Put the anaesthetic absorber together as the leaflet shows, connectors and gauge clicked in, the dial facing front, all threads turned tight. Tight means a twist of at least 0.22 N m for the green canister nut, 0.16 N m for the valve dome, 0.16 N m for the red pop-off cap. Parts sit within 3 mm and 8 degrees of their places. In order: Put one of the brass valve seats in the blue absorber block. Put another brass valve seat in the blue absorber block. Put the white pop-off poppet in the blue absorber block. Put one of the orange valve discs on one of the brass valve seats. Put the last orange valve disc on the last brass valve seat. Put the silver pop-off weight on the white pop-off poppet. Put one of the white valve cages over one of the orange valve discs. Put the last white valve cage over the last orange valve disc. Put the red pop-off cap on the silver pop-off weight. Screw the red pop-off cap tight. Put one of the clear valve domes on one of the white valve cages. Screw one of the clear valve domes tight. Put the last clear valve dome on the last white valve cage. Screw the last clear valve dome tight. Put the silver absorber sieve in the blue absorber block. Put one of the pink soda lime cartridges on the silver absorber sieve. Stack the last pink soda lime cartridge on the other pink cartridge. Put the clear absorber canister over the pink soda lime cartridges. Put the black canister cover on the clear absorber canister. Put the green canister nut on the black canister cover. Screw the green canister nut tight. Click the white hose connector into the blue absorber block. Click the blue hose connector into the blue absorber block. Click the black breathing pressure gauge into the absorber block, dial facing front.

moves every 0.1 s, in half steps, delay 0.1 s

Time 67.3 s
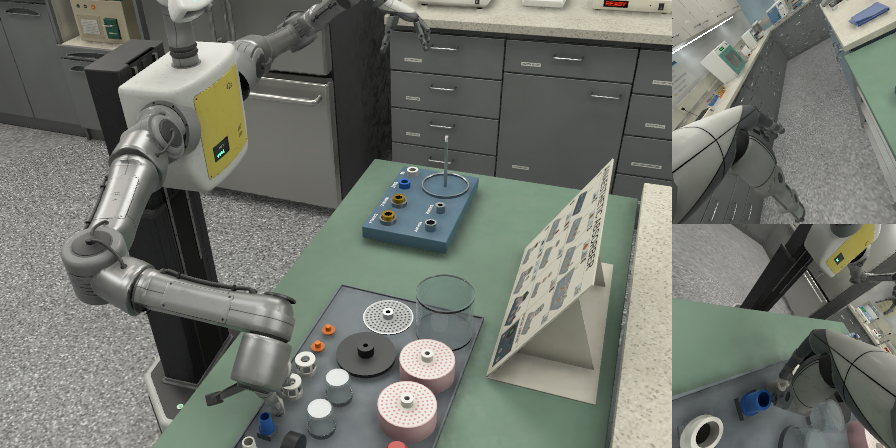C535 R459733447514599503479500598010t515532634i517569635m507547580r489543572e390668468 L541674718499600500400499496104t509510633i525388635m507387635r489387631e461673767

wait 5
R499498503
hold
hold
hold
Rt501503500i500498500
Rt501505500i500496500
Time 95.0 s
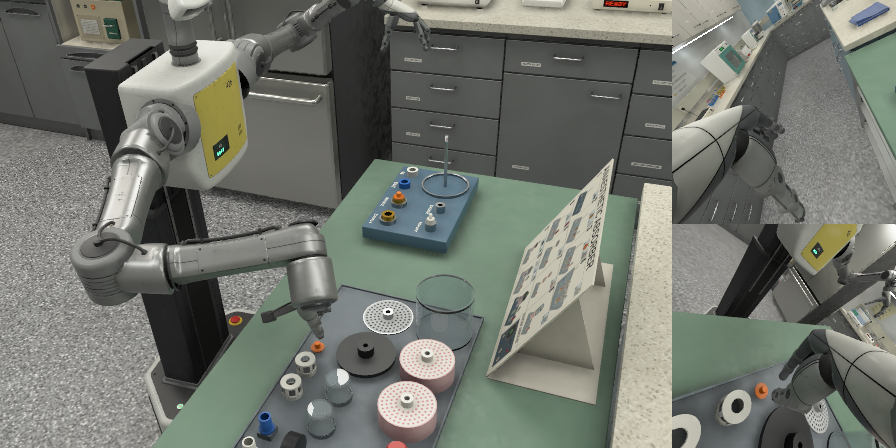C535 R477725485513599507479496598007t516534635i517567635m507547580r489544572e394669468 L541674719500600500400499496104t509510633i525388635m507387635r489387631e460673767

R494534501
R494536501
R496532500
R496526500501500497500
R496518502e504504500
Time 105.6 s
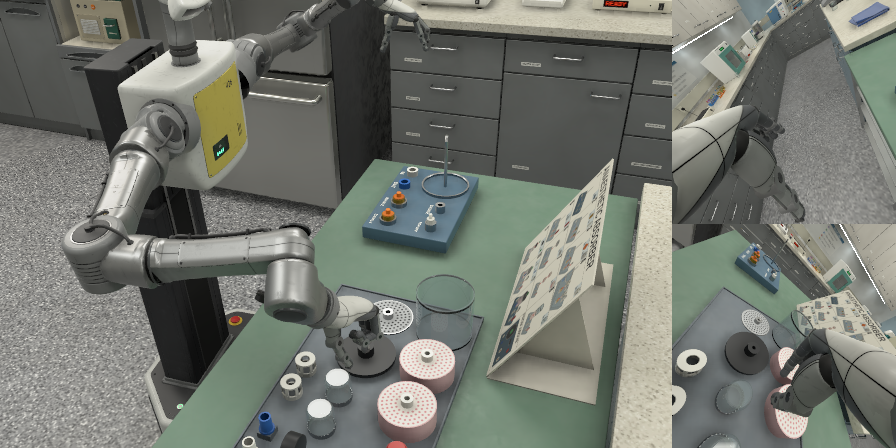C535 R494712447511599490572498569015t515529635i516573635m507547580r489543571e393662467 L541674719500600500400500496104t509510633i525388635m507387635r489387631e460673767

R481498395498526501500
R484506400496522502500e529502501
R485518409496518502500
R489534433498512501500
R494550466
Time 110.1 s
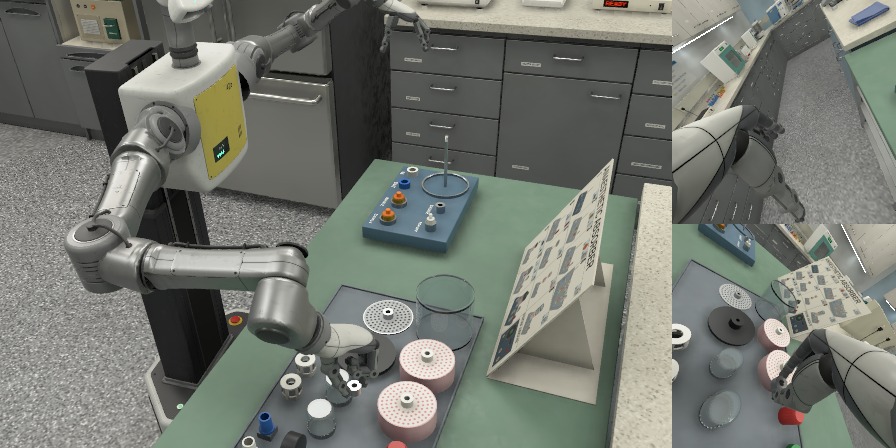C535 R496711441508599487584501554006t516535635i517568635m507547570r489545562e393661467 L541674719499600500400499496104t509510633i525388635m507387635r489387631e461673767

R532484600t501511496m500501498
R532490600t501511496i502487496m500501498r500502499
R532496601t501511497
R534498601t501511497
R534498601t501512497e526508500
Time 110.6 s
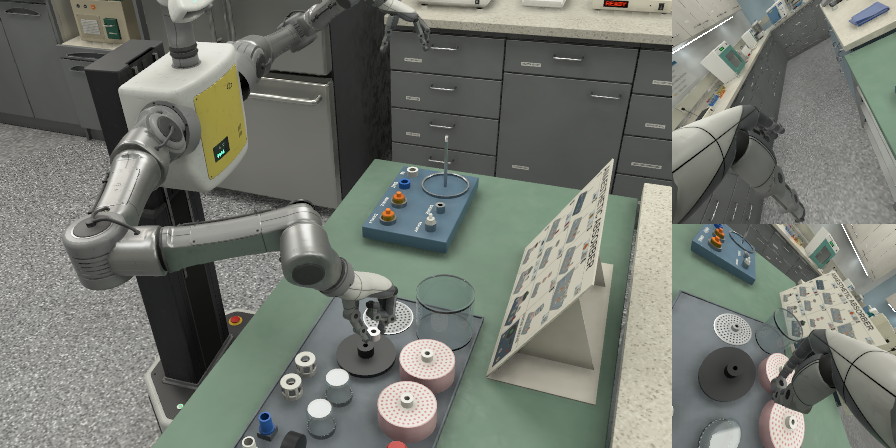C535 R505709468508599487584501554007t516535634i517567635m507548568r489547560e395661467 L541674719499600500400499496104t509510633i525388635m507387635r489387631e461673767

R532498601t501513497i501489497
R532498600t501513497
R534498599t501512496
R534498599t501512496i502488496
R532498600t501511496i502487496
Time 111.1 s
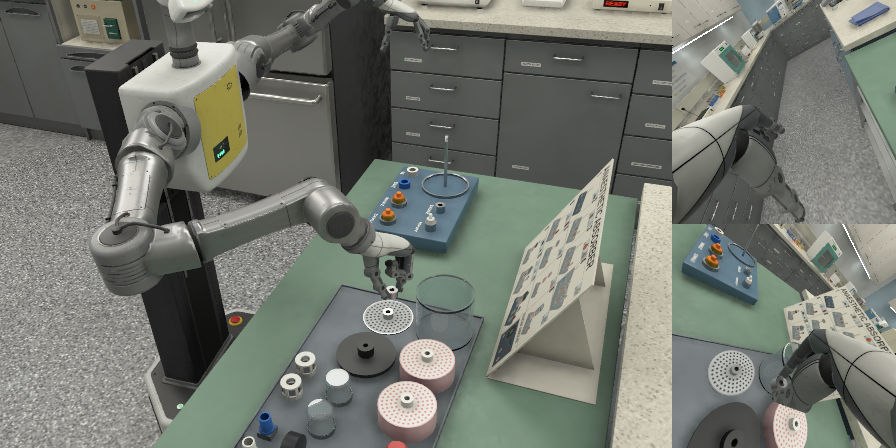C535 R515708496508599487584501554007t516535634i516568636m507548568r489547560e406666468 L541674719499600500400499496104t509510633i525388635m507387635r489387631e461673767

R532500600t501511497
R532498600t501512497i502488497
R532498600t501512497
R532498600t501512497
R534498599t501512497i502488496
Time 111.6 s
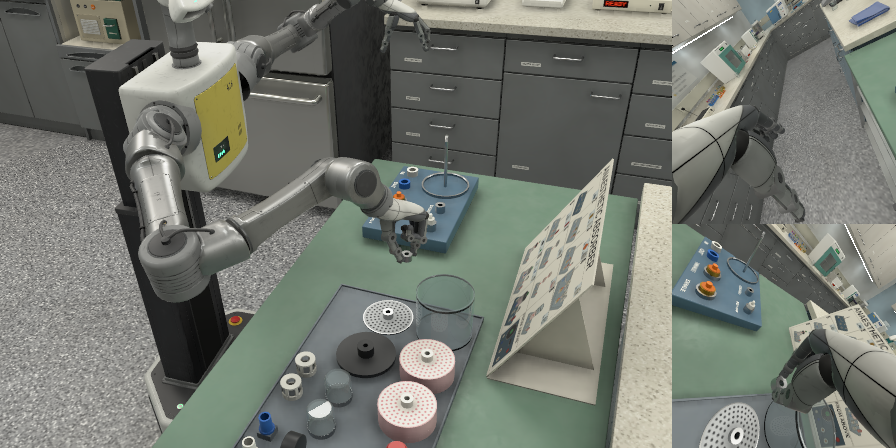C535 R525709523508599487584500554007t516535634i517568636m507548568r489547560e425674473 L541674719499600500400499496104t509510633i525388635m507387635r489387631e461673767

R534498599t501512497
R532498600t501512497
R532500600t501512496
R531502598t501512496
R529502594t501512496
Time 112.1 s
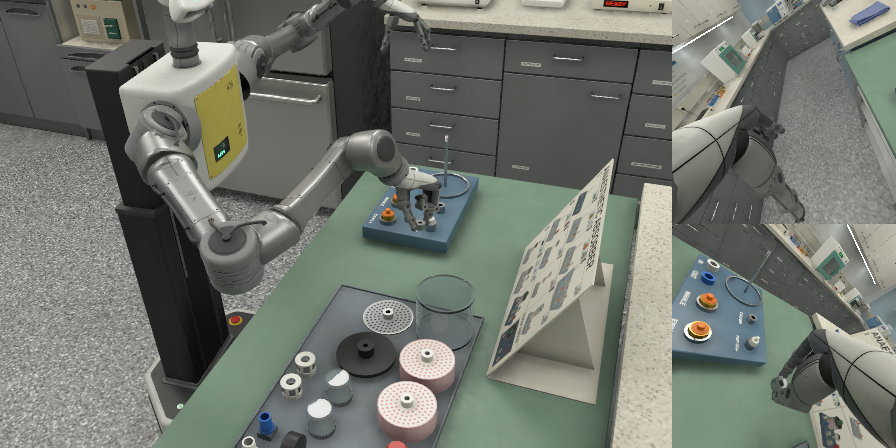C535 R535709551508599487584501554007t516535634i517567635m507548568r489547560e447680485 L541674719499600500400499496104t509510633i525388635m507387635r489387631e461673767

R529504588t500512497e566510552
R524508577t500512497
R520512563t500512497
R513516545t501512496
R507522525t501512496
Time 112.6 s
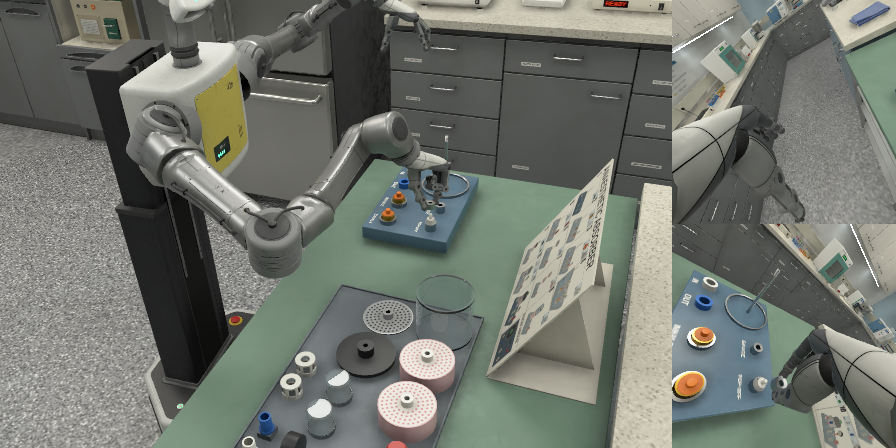C535 R542712570508599487584501554007t516535634i517567635m507548568r489547560e461683497 L541674719499600500400499496104t509510633i525388635m507387635r489387631e461673767

R500520511t501512496
Rt501512497
R497500499t501512497
Rt501512497
Rt501512497
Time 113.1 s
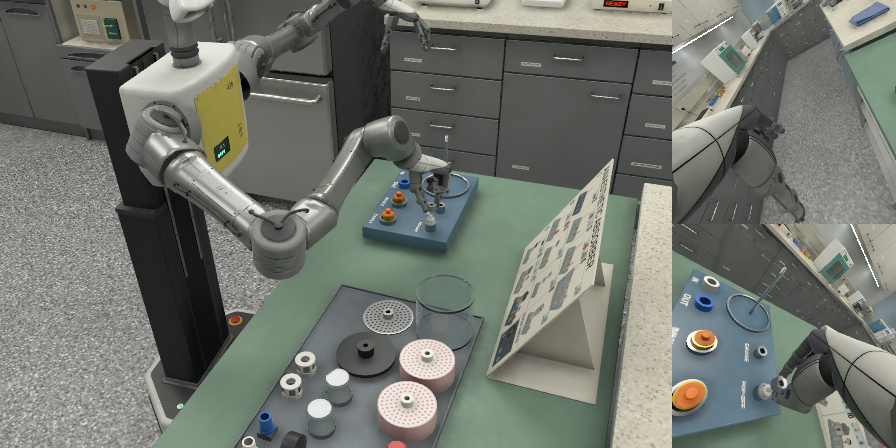C535 R543715572508599487584500554007t516535634i517567635m507548568r489547560e461685499 L541674719499600500400499496104t509510633i525388635m507387635r489387631e461673767

Rt501512497
Rt501512497
R496498495t501512496
Rt501512496
Rt501512496
Rt501512497
Rt501512497
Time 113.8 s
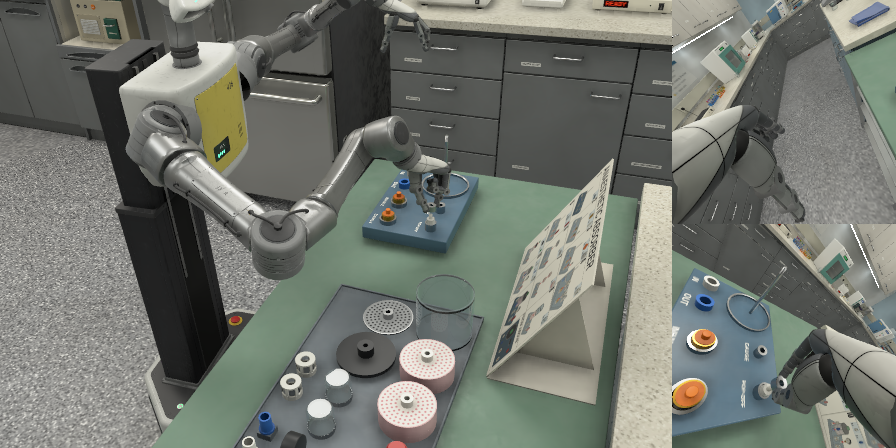C535 R543715571508599487584500554007t516535634i517567635m507548568r489547560e461685498 L541674719499600500400499496104t509510633i525388635m507387635r489387631e461673767

Rt501512497
R496502500t501512497
R495506498t501512497
R495508498t501512497
R497508497t501512496
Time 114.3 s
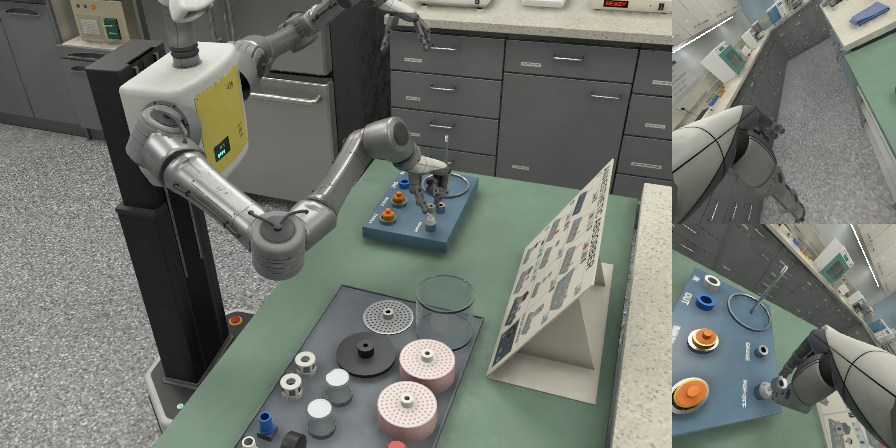C535 R542716571508599487584500554007t516535634i517567635m507548568r489547560e460686498 L541674719499600500400499496104t509510633i525388635m507387635r489387631e461673767

R497508499t501512496
R497508499t501512496
R497508499t501512497
R497508499t501512497
R497508499t501512497
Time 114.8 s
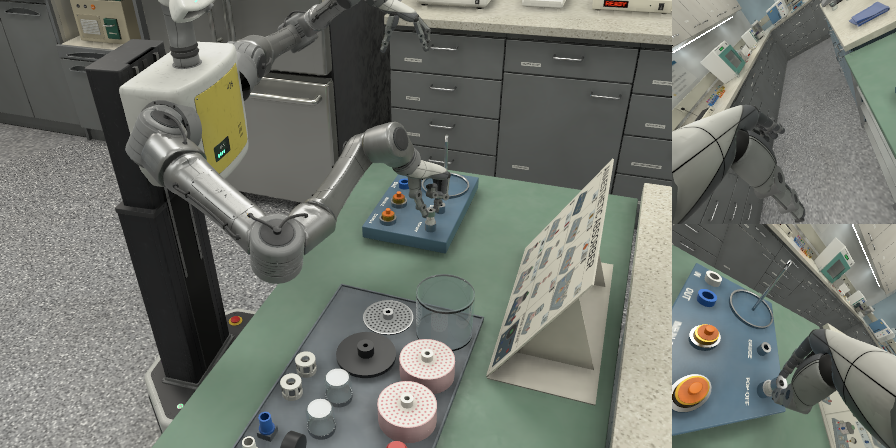C535 R542719571508599487584500554007t516535634i517567635m507548568r489547560e460688498 L541674719499600500400499496104t509510633i525388635m507387635r489387631e461673767

R497508499t501512497
Rt501512497
R497500499t501512497
Rt501512496
Rt501512496
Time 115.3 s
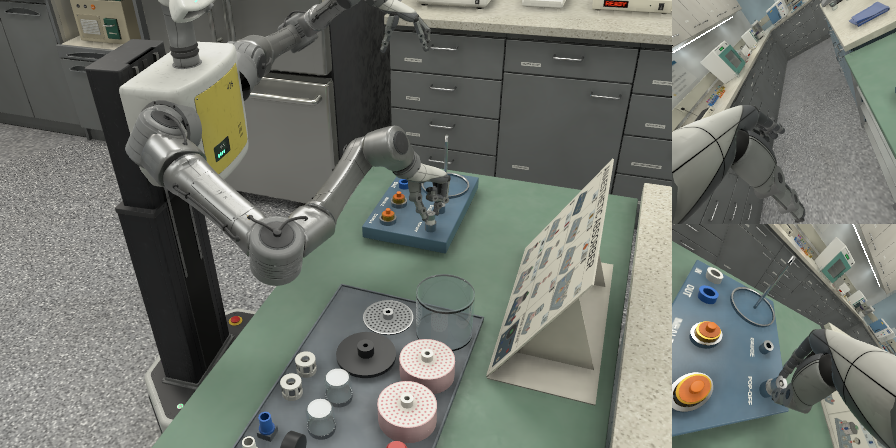C535 R542721571508599487584500554007t516535634i517567635m507548568r489547560e460688499 L541674719499600500400499496104t509510633i525388635m507387635r489387631e461673767

Rt501512496
Rt500506499i500494499
Rt500500501i500499500
Rt500499500i500501500
hold
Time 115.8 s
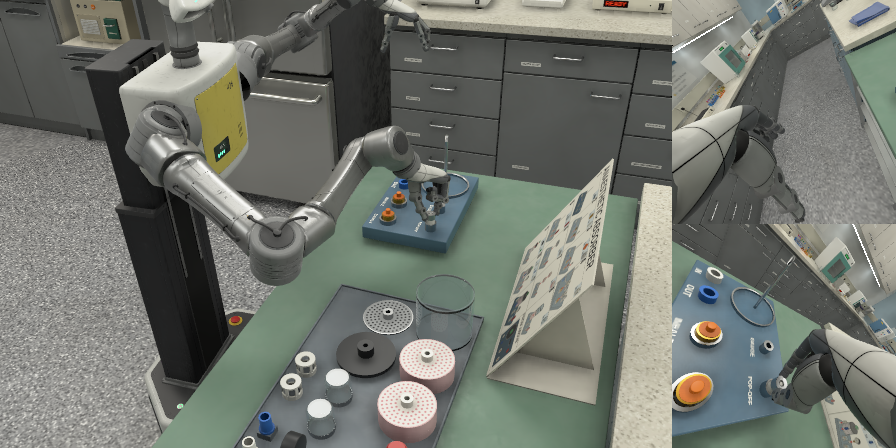C535 R542721571508599487584500554009t516533635i517568636m507548568r489547560e460688499 L541674719499600500400499496104t509510633i525388635m507387635r489387631e461673767

Rt500500499i500501499
Rt500499500i500501500
Rt499495500i500505500m500500501
Rt499491500i500508500m500500502r500498505
Rt498490500i499510500m500498508r500497507
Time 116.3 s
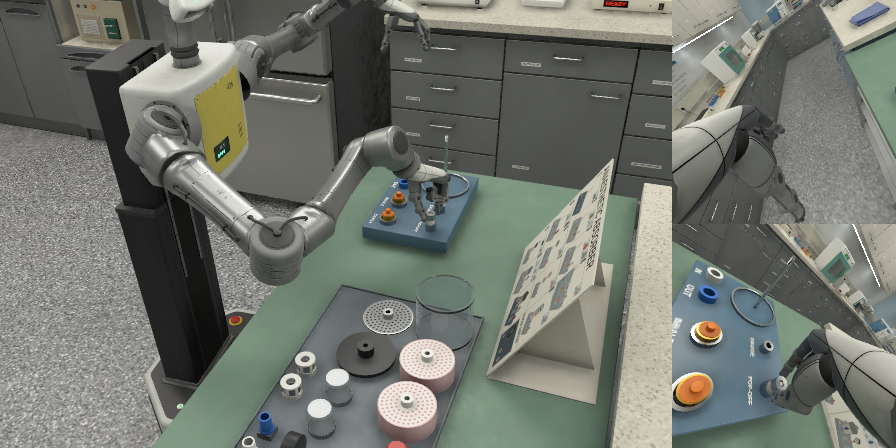C535 R542721571508599487584500554014t515530634i517572636m507548568r489547560e460688499 L541674719499600500400499496104t509510633i525388635m507387635r489387631e461673767

Ri500506500m500499509r500497507
Ri500503500m500499508r500499506
Rm500500505
Rm500500503r500500503
hold
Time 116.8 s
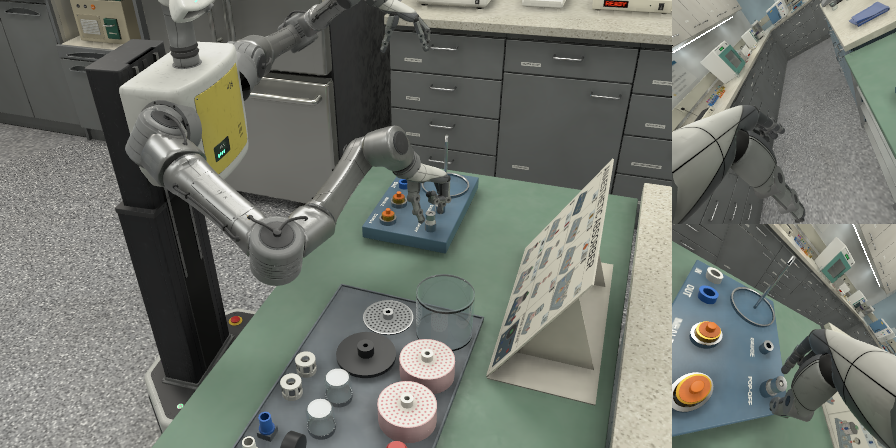C535 R542721571508599487584500554026t514522634i517580635m507547579r489544570e460688499 L541674719499600500400499496104t509510633i525388635m507387635r489387631e461673767

hold
R497498499502498499500
hold
R497498499500500500500
R497488499500502500500
R497470497
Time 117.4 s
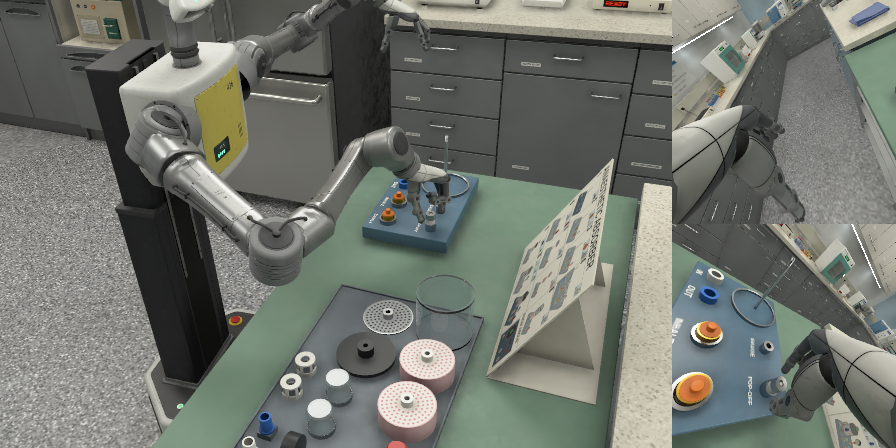C535 R542720571508599487584500555026t514522634i517580635m507547580r489543571e460688498 L541674719499600500400499496104t509510633i525388635m507387635r489387631e461673767

R487454486
R472446466
R459456444500490500500
R446480425500476500500
R440494415500466500500
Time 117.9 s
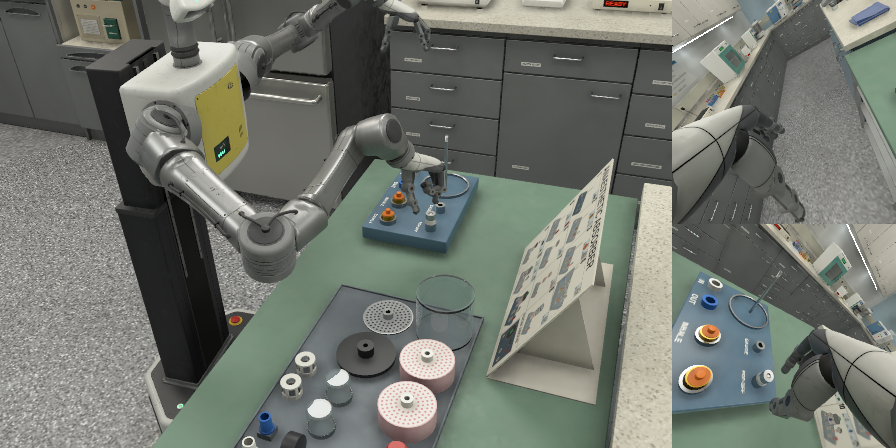C535 R536710563510599488581499559026t514522634i517580635m507547580r489543571e450681488 L541674719499600499400499496104t509510633i525388635m507387635r489387631e461673767

R436498412500464500500
R437500414501464502500
R437500414501464502500
R438500411503462501500
R438500411503462501500
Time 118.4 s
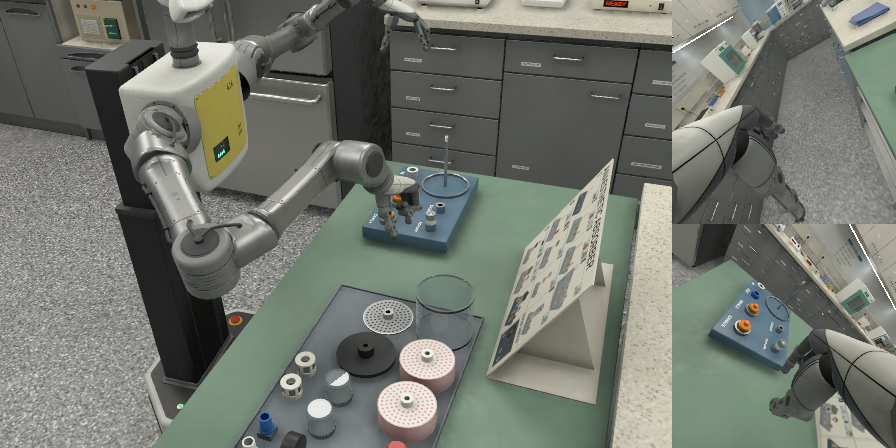C535 R519709539514599492556499583026t514522634i517580635m507547580r489543571e425673473 L541674719499600499400499496104t509510633i525388635m507387635r489387631e461673767

R438498411501464502500
R437498414501464502500
R439500413501462502500
R438502411501462502500
R439500413500464504500
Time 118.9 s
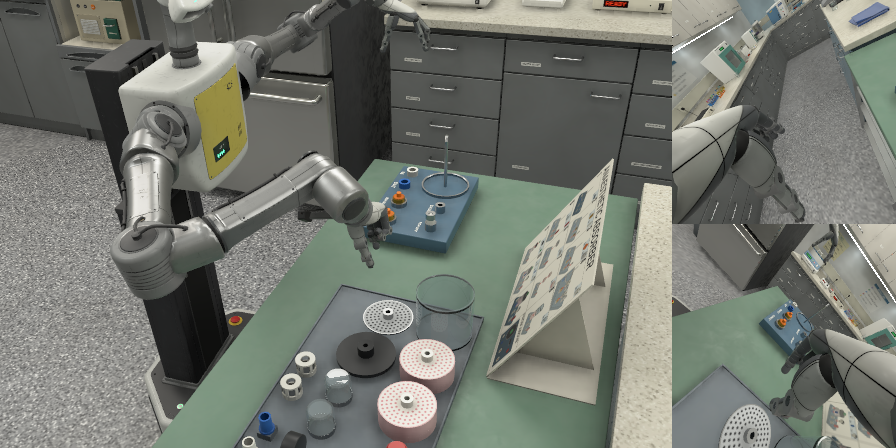C535 R503709516516599498524498597026t514522634i517580635m507547580r489543571e407666468 L541674719500600499400499496104t509510633i525388635m507387635r489387631e461673767

R439500413500464504500e470482496
R439500413501462502500e472484497
R438500411501462502500e480490498
R437500414499464503500e484492498
R439500413499464503500e488494498
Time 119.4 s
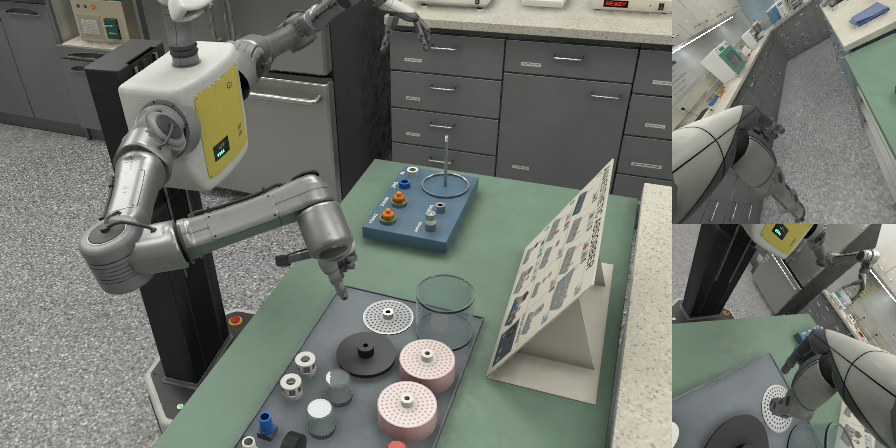C535 R486709493516599504490497599026t514522634i517580635m507547580r489543571e398662467 L541674719499600500400499496104t509510633i525388635m507387635r489387631e461674767

R440504417499466503500e494500501
R445512423499470503500e495500498
R457528440499480503500
R471544462497490503500
R484548483
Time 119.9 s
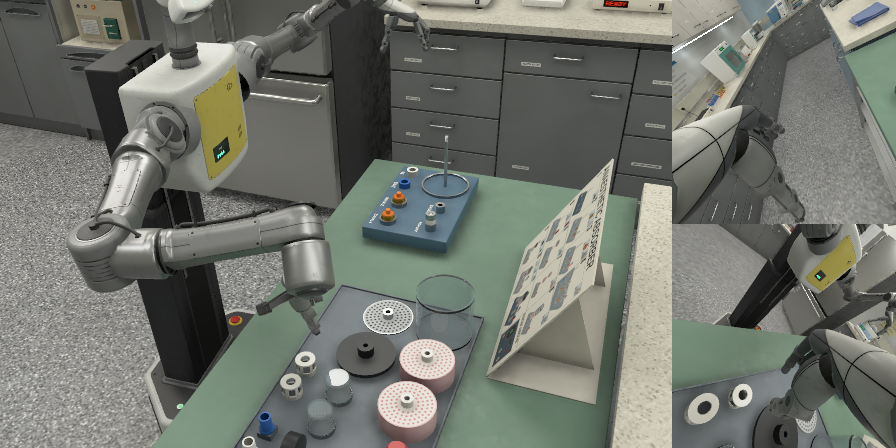C535 R472713474514599509465497594026t514522634i517580635m507547580r489543571e395663467 L541674719500600500400500496104t509510633i525388635m507387635r489387631e461673767

R493542494
R497528499
R498512501
hold
hold
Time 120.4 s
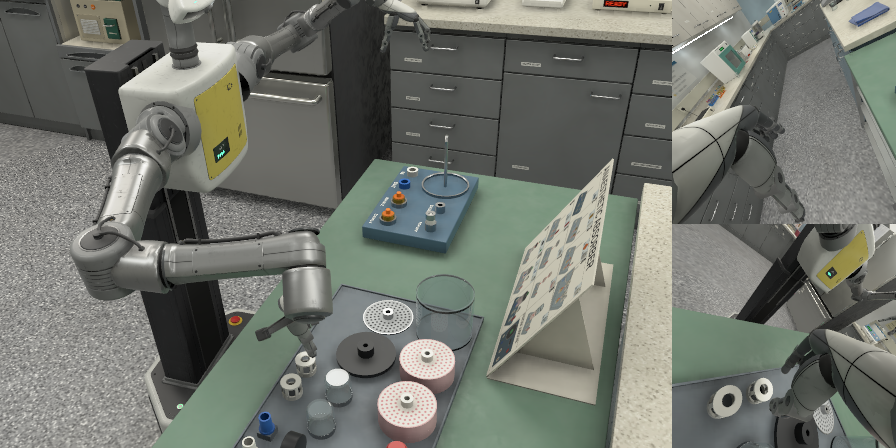C535 R471722472513599508465497593026t514522634i517580635m507547580r489543571e395665467 L541674719499600500400499496104t509510633i525388635m507387635r489387631e461673767

hold
hold
hold
R499498503
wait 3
R496518500
R493534499
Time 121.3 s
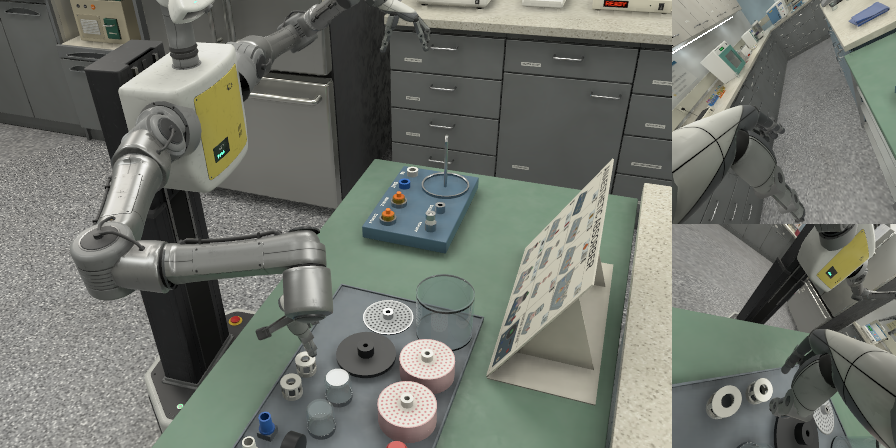C535 R471722472513599507465498593026t514522634i517580635m507547580r489543571e395666467 L541674719499600500400499496104t509510633i525388635m507387635r489387631e461673767

R493538499502502499500
R495532498
R495526498
R496520500
hold
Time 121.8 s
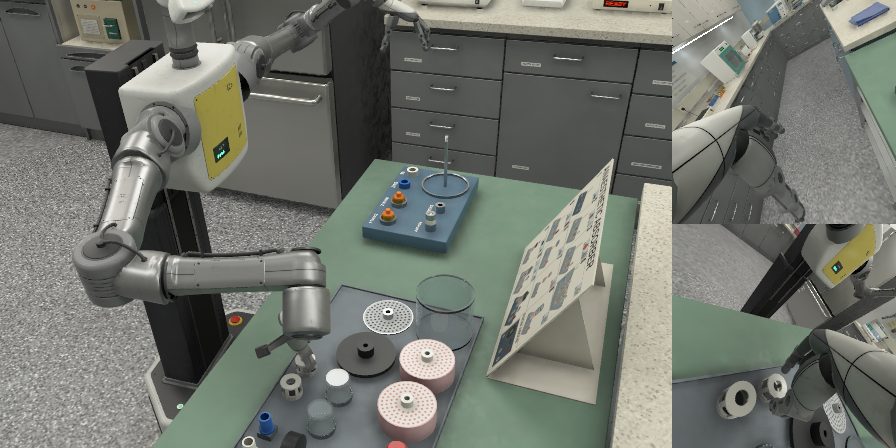C535 R470731472513599508465497594026t514522634i517580635m507547580r489543571e394670468 L541674719500600500400499496104t509510633i525388635m507387635r489387631e461673767

hold
R498498501
hold
Rt501503500i500499500
Rt501506500i499495500
Rt501506500
Rt501505500i500495500
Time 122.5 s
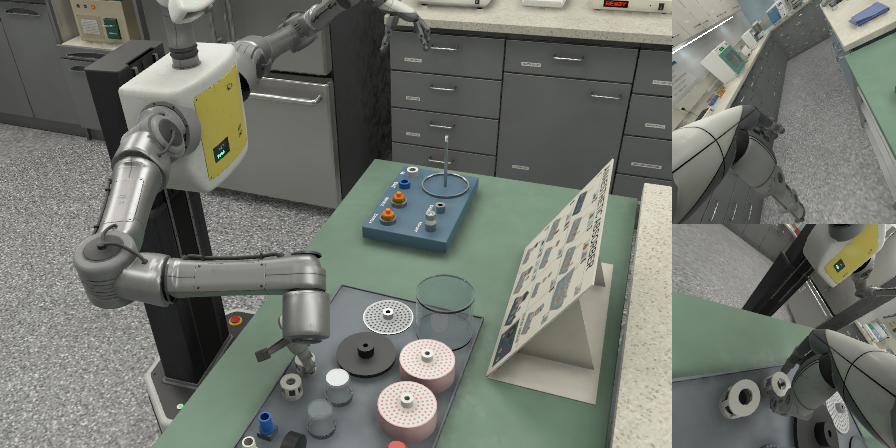C535 R470732472513599508465497594021t514525635i516578636m507547580r489543571e394670468 L541674719499600500400499496104t509510633i525388635m507387635r489387631e461673767

Rt500503499i500497499
Rt500507498i501493498m500500499r500500498
Rt501511497i502489497m500500496r500500497
Rt501512497i502489498r500500497
R499494503t500511497m500500497r500500497
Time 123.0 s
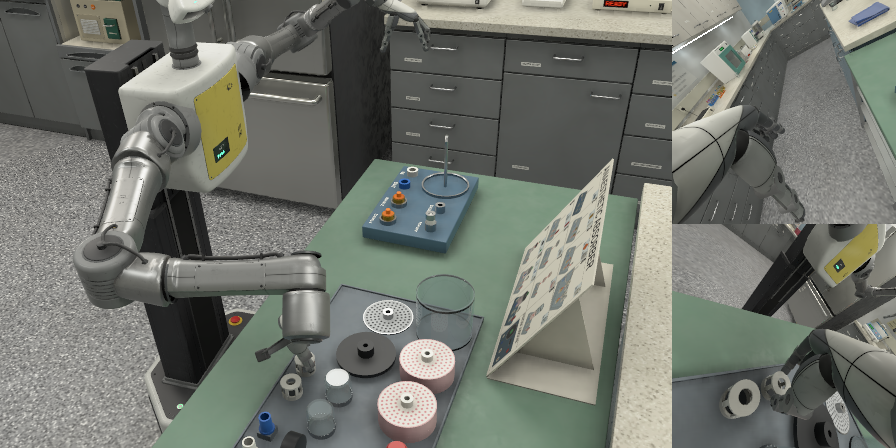C535 R470732472513599508465497594019t515527634i517576635m507547576r489543569e394670468 L541674719499600500400499496104t509510633i525388635m507387635r489387631e461673767

R500468504t501511498m500500497r500500497
R501440508t501510498i501489498m500500497r500500497
R508422525t501510498m500500497r500500497e504466498
R516416543t501510498m500500497r500501497e508466499
R526428565t501510498m500500497r500501497e517478499
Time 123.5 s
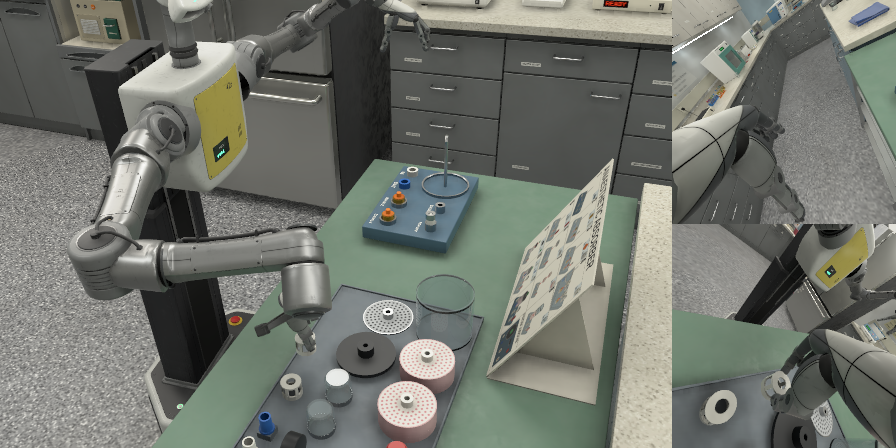C535 R473717477513599508465498594019t515527634i517576635m507547572r489544564e394663467 L541674719500600500400499496104t509510633i525388635m507387635r489387631e461673767

R533448582t501510498m500500497r500501497e526494500
R537464591t501510498m500501497r500501498e533504501
R538476595t501510498e540512502
R539484596t501510498r500502499e550518505
R540492598t501510498m500501499e555522507
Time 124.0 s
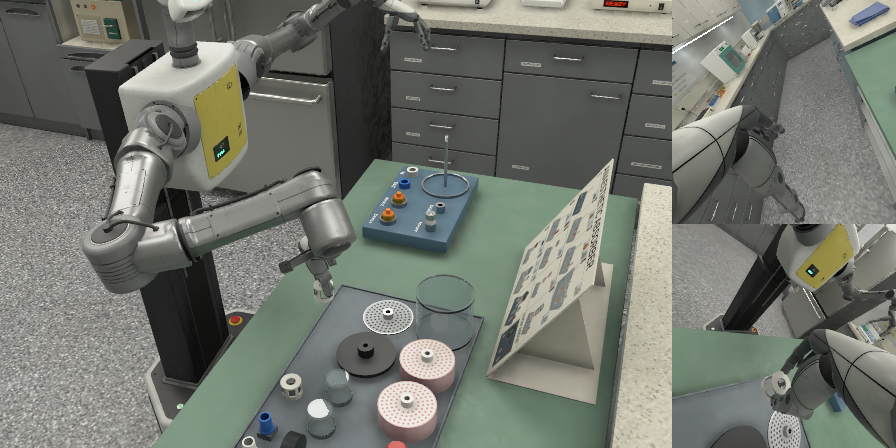C535 R483707502513599507465498594019t515527634i517576635m507548568r489546561e404664468 L541674719499600500400499496104t509510633i525388635m507387635r489387631e461673767

R540496598t501510498
R540498598t501510498
R538500599t501510498
R538500599
R540500598
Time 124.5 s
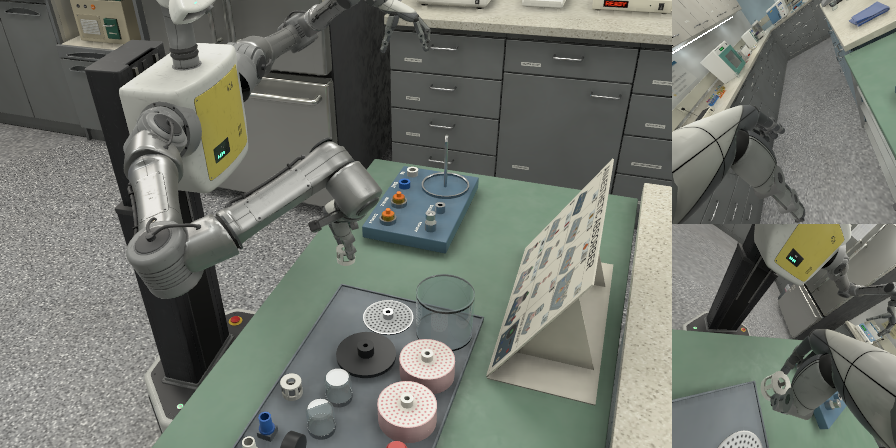C535 R495707529512599507465497594020t515527634i517576635m507549568r489547560e421670472 L541674719499600500400499496104t509510633i525388635m507387635r489387631e461673767

R540500598e573516528
R541498600
R540498598
R539500596
R540500598
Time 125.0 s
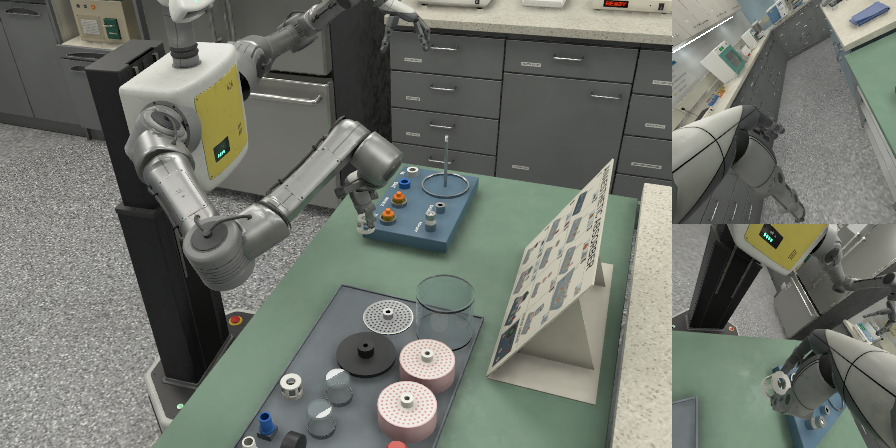C535 R506707555512599507465497594020t515527634i517576635m507549568r489547560e442674481 L541674719499600500400499496104t509510633i525388635m507387635r489387631e461673767

R540500598
R540500598
R540502598e572506563
R539504596e566504563
R537504591e560506564
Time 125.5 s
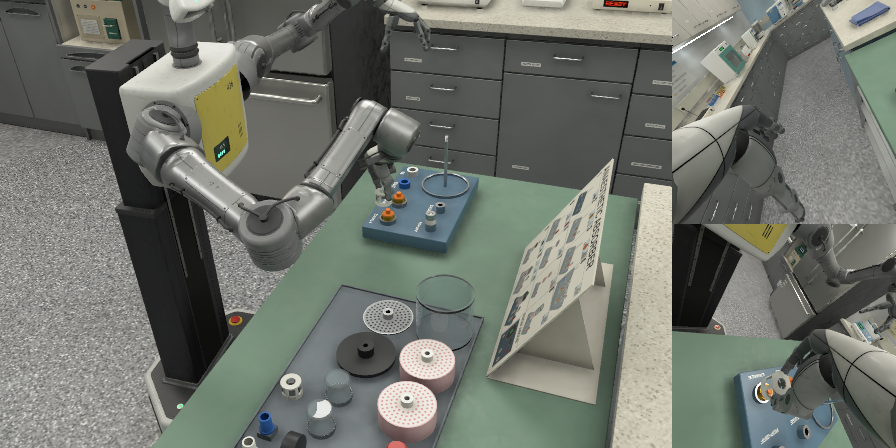C535 R518707582512599507465497594020t515527634i517576635m507549568r489547560e462676497 L541674719499600500400499496104t509510633i525388635m507387635r489387631e461673767

R534508584504502498500e553508562
R528512571
R522516556501500497500
R513522536
R505524517
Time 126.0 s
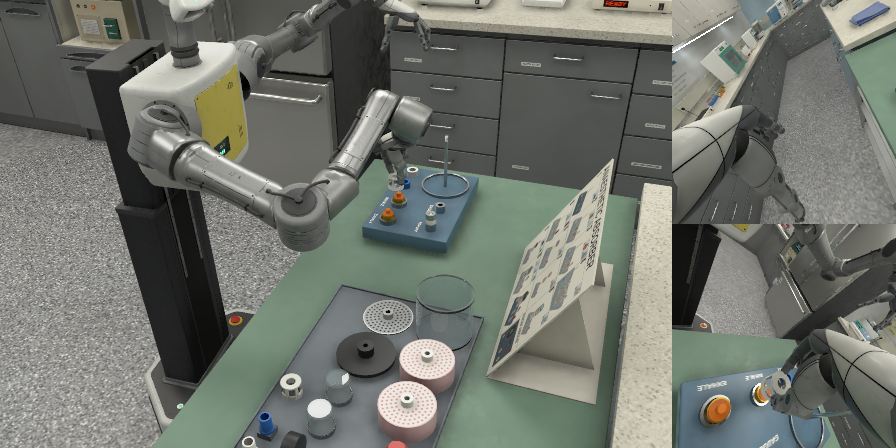C535 R525711600512599508466497594020t515527634i517576635m507549568r489547560e473678510 L541674719499600500400499496104t509510633i525388635m507387635r489387631e461673767

R501516506
hold
hold
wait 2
R497498497
hold
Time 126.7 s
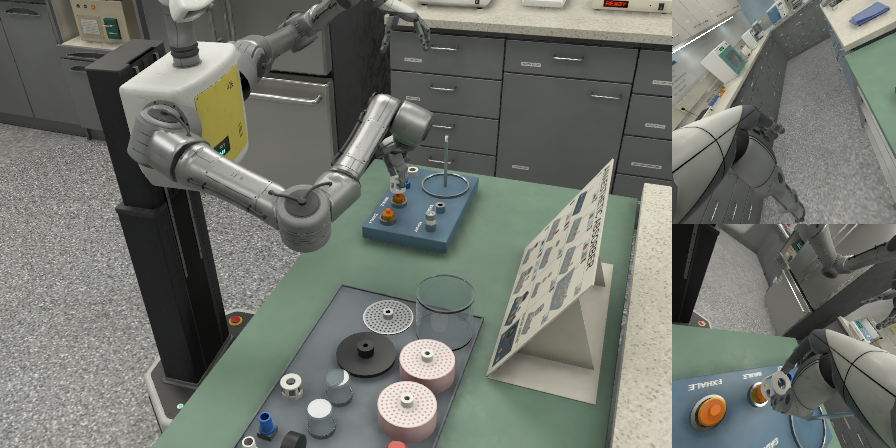C535 R526714601513599508465497594020t515527634i517576635m507549568r489547560e473680511 L541674719499600500400499496104t509510633i525388635m507387635r489387631e461673767

R497498497
hold
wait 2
R498502496
R500506496
R500508496
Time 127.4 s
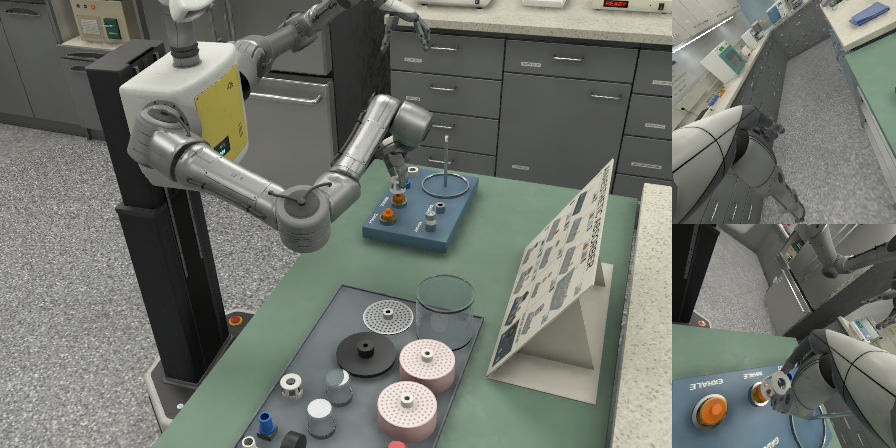C535 R526714600513599508466497594020t515527634i517576635m507549568r489547560e473680511 L541674719499600500400499496104t509510633i525388635m507387635r489387631e461673767

R499508498
R497508499
R497510499
R497510499
R497508499
